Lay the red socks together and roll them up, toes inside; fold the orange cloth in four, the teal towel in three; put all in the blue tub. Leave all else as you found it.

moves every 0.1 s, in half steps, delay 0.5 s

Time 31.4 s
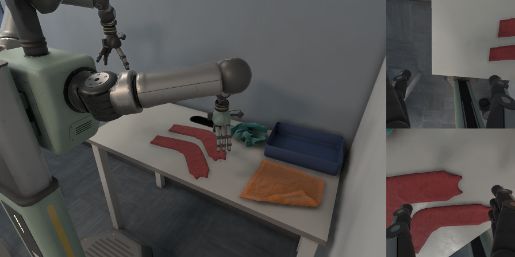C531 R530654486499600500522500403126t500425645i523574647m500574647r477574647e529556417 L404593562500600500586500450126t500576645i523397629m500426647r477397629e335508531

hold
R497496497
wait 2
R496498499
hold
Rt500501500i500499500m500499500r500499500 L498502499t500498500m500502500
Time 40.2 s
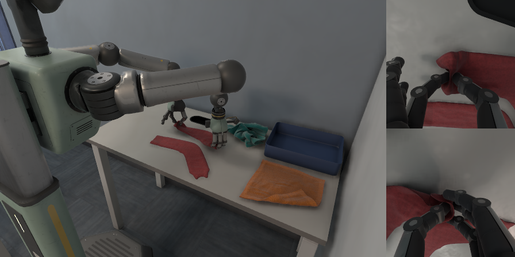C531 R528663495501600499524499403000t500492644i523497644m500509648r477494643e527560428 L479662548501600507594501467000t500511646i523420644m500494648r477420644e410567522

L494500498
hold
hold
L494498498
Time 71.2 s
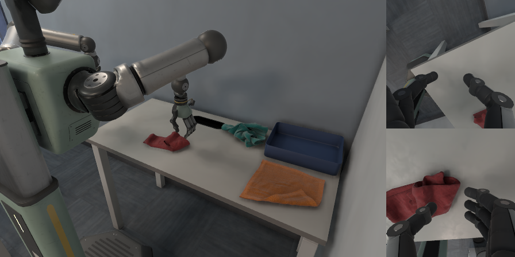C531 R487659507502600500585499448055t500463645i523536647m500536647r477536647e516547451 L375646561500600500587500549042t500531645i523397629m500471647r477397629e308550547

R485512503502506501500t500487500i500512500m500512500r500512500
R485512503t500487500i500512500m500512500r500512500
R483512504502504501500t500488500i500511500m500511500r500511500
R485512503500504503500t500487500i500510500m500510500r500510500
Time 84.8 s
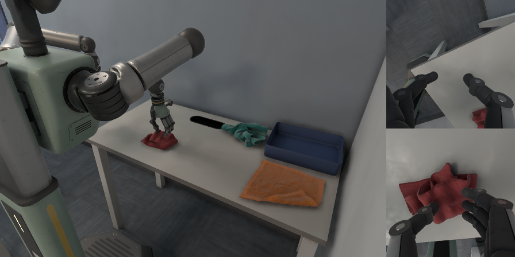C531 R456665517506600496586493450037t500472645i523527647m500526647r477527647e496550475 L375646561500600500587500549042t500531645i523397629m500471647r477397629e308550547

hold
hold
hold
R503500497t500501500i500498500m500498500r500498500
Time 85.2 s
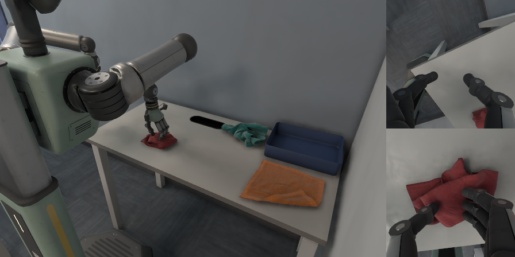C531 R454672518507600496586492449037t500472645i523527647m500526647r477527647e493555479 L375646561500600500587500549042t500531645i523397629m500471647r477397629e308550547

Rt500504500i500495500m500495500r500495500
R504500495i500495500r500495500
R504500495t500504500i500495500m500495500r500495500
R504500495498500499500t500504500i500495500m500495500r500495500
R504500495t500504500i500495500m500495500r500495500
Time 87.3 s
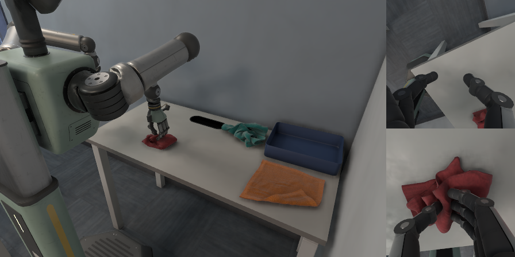C531 R459667516505600498586495449010t500478645i523503647m500505648r477503647e498551474 L375646561500600500587500549042t500531645i523397629m500471647r477397629e308550547

Rr500494497
hold
R501498498
hold
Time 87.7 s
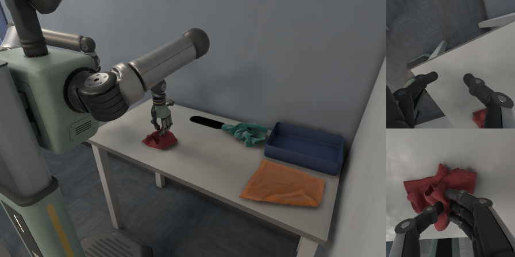C531 R462661514501600500586499449006t500482644i523500645m500506647r477500645e503547467 L375646561500600500587500549042t500531645i523397629m500471647r477397629e308550547

hold
R500498497502500501500t500517493
hold
hold
hold
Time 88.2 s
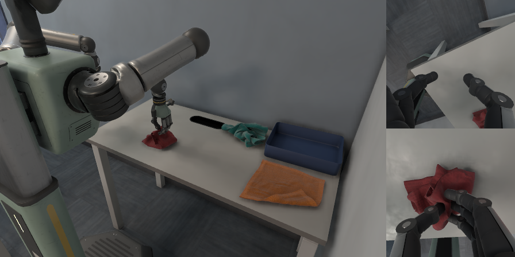C531 R462661514501600500586499449006t500483644i523499645m500506647r477499644e503547468 L375646561500600500587500549042t500531645i523397629m500471647r477397629e308550547

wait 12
R519494490500510500500
R540488483500520500500
R557484474500528500500
R568486468500534500500e536492450
R568498465500536500500
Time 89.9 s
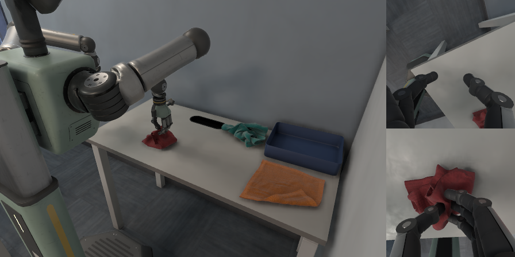C531 R462661514500600500586500449006t500483644i523499645m500506647r477499644e504547467 L375646561500600500587500549042t500531645i523397629m500471647r477397629e308550547

R564512462500538500500
R556526460500538500500m500487494
R547534461500534500500
R534538465500526500500e524536471
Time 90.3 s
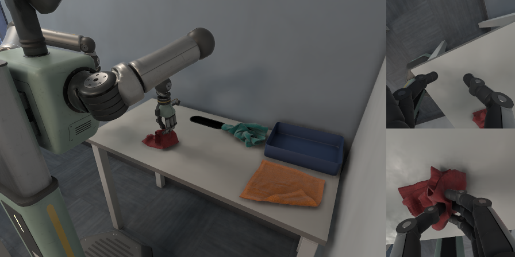C531 R473658510501600500575500433006t500483644i523499645m500506647r477499644e510546459 L375646561500600500587500549042t500531645i523397629m500471647r477397629e308550547

R521538471500516500500e520544475
R513536477500510500500e515538481
R509532479500508500500i500494498e513536485
R507518485t500510495i500502499m500494496r500503500e508524491
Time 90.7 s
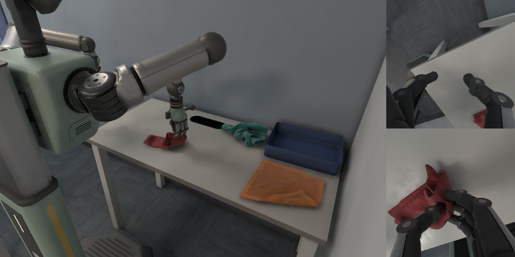C531 R485662503501600500556500417006t500483644i523499644m500507648r477498644e518550448 L375646561500600500587500549042t500531645i523397629m500471647r477397629e308550547

R505506488t500499499i500515502m500508499r500516502
R503500490t500491501i500518501m500515499r500523502
R503498490t500488502i500523502m500517499r500520502
R502498491t500488502m500514499r500516501
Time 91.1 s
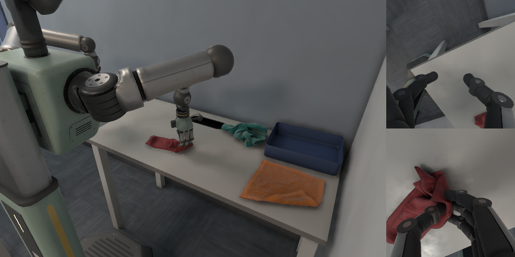C531 R489671497500600500546500411006t500484644i523499644m500507648r477498644e522558444 L375646561500600500587500549042t500531645i523397629m500471647r477397629e308550547

R502498491t500490501i500509500m500507500r500508500
R502498491i500503500m500502500r500504500
R503498490m500499500r500501500
R503496490
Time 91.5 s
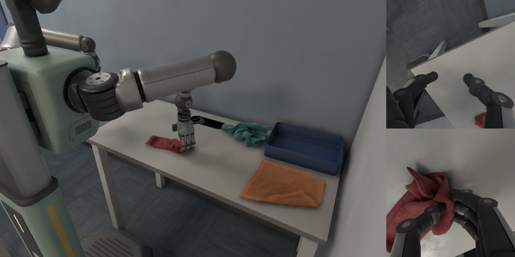C531 R491672495500600500545500410023t500479644i523516646m500519647r477517646e523559441 L375646561500600500587500549042t500531645i523397629m500471647r477397629e308550547

R505492488t500499500
R506476487t500502500
R504458485t500504500
R496434502500498500500
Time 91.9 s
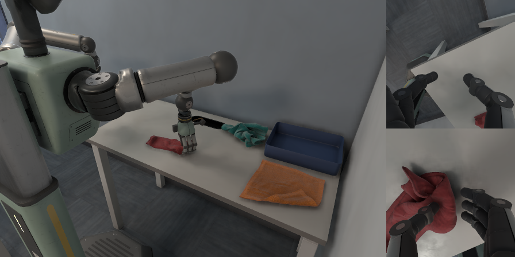C531 R491672493500600500545500411038t500470645i523525647m500526646r477525646e523559440 L375646561500600500587500549042t500531645i523397629m500471647r477397629e308550547

R483420524500492500500
R461432548500470500500
R445460558498448499500
R450480552498450499500e465476567
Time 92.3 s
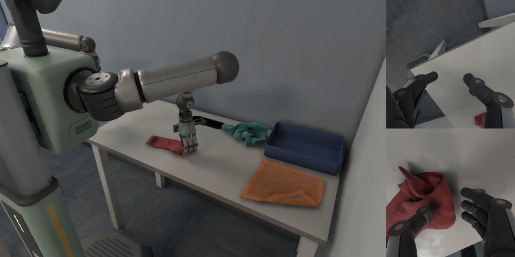C531 R492667491500600500545500411037t500470645i523525647m500525646r477525646e525557436 L375646561500600500587500549042t500531645i523397629m500471647r477397629e308550547

R462490536500460500500
R482496516502478501500
R493498502
hold
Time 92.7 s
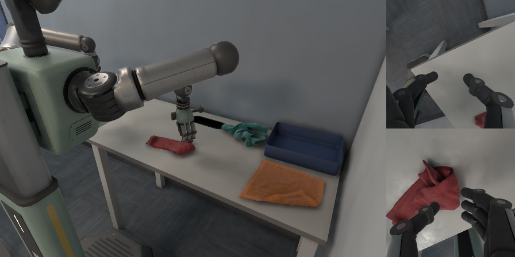C531 R487655498500600500558500418035t500473645i523525647m500525646r477525646e520549443 L375646560500600500587500549042t500531645i523397629m500471647r477397629e308550547

hold
R488520505498500499500t500499500i500502500m500502500r500502500
R474542513498498496500t500495500i500505500m500505500r500505500
R465558518497498495500t500494500i500506500m500506500r500506500
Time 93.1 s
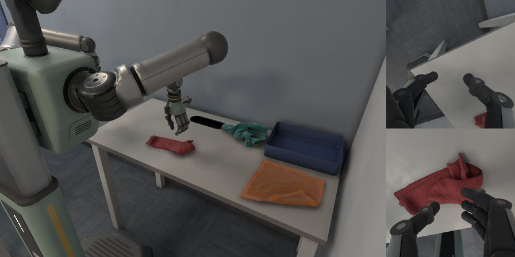C531 R480653505500600500576500435035t500473645i523525647m500525646r477525646e517547449 L375646561500600500587500549042t500531645i523397629m500471647r477397629e308550547

R460566517
R473558511498500499500
R485546506498500499500
R494536501
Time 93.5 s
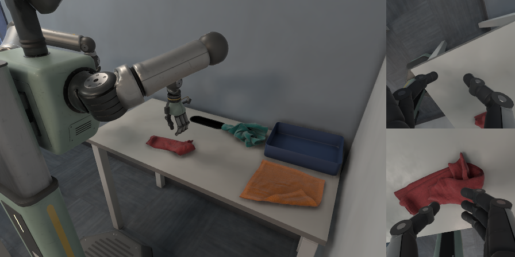C531 R477657506501600499576499436037t500472645i523527647m500527646r477527646e515549454 L375646561500600500587500549042t500531645i523397629m500471647r477397629e308550547

R498532496
R501520498
hold
hold
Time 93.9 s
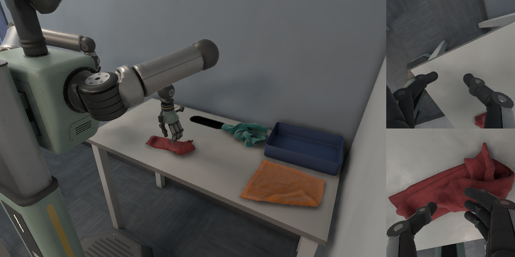C531 R471669509503600497577496436046t500467645i523531647m500531646r477531647e509557463 L375646561500600500587500549042t500531645i523397629m500471647r477397629e308550547

R500498497
hold
Rt500502500i500498500m500499500r500498500
Rt500505500i500495500m500495500r500495500
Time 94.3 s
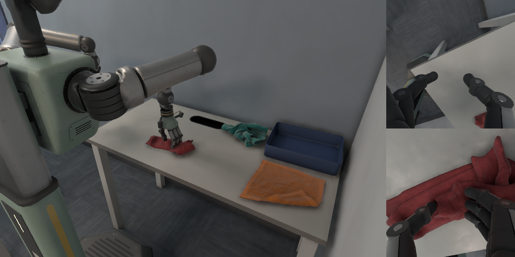C531 R471675509503600497577495436046t500467645i523531647m500531646r477531647e509561465 L375646561500600500587500549042t500531645i523397629m500471647r477397629e308550547

R501498496
R504498495t500505500i500495500m500495500r500495500
R505500494501500498500t500506500i500495500m500495500r500495500
R505500494500500497500i500495500r500495500
R505500494t500506500i500495500m500495500r500495500
R505500494t500506500i500495500m500496500r500495500
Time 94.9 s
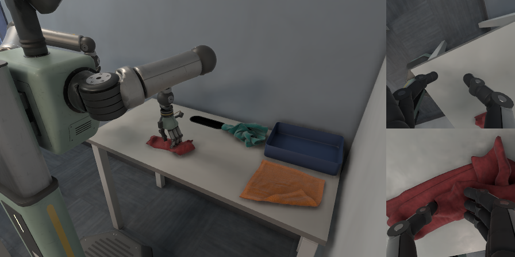C531 R471674509503600497577496436039t500471645i523528647m500528646r477527646e509560464 L375646561500600500587500549042t500531645i523397629m500471647r477397629e308550547

R505500494t500506500i500495500m500496500r500495500
R505498494498500499500t500506500i500495500m500496500r500495500
R506500492t500506500i500494500m500496500r500495500
R506500492498500499500t500506500i500494500m500496500r500495500
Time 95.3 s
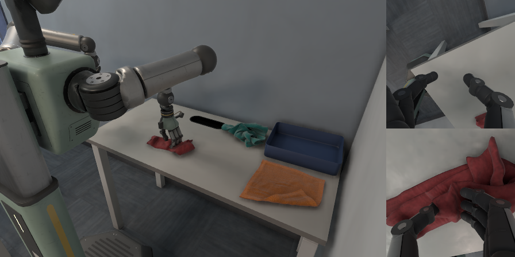C531 R472674508505600497577494436029t500476645i523522647m500523646r477522647e509560464 L375646561500600500587500549042t500531645i523397629m500471647r477397629e308550547

R505500494t500506500i500494500m500496500r500495500
R505500494t500506500i500494500m500496501r500495500
R505500494498500499500t500506500i500494500m500496501r500495500
Rt500506500i500494500m500495500r500495500
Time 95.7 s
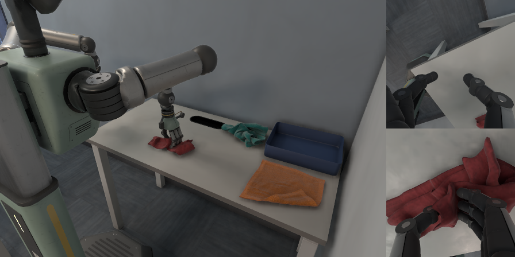C531 R473674507505600496577493436019t500481645i523517647m500519646r477517647e510560464 L375646561500600500587500549042t500531645i523397629m500471647r477397629e308550547

R502500494t500507500i500494500m500494500r500495500
R504500495t500507499i500493499m500494499r500494499
Rt500508499i500493499m500493499r500494500
Rt500503499i500493499m500492499r500494500
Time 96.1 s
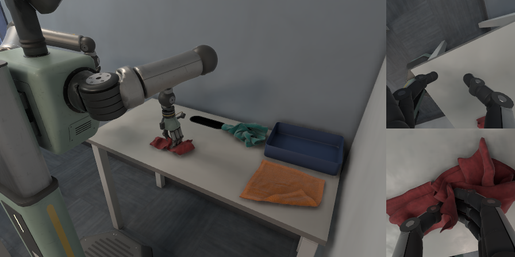C531 R474674506506600495577492436009t500487646i523510647m500514647r477511647e510560463 L375646561500600500587500549042t500531645i523397629m500471647r477397629e308550547

R501498496t500502498i500494499m500497499r500494500
R506486492502500501500t500508497i500496498m500495498r500497498
R512472489503500503500t500515494i500494497m500492497r500495497e512476479
R518456484506500505500t500521491i500492496m500489496r500493496
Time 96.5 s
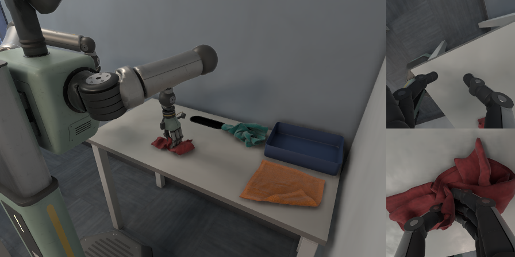C531 R475674506506600495577492436004t500490647i523506648m500512648r477507647e510560463 L375646561500600500587500549042t500531645i523397629m500471647r477397629e308550547

R522444482506500508500t500521490i500491496m500487495r500492497
R520450482505500507500r500494497
R516464487505500504500
R508482494r500497498
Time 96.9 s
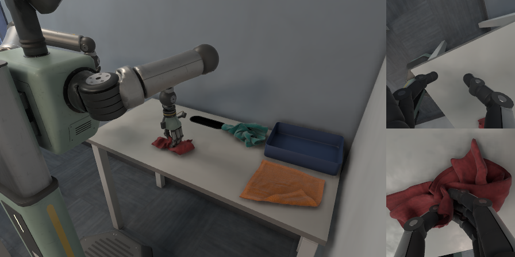C531 R477670505505600496577494436003t500491646i523503647m500512648r477503646e512557461 L375646561500600500587500549042t500531645i523397629m500471647r477397629e308550547

hold
R498500499499500502500
hold
hold
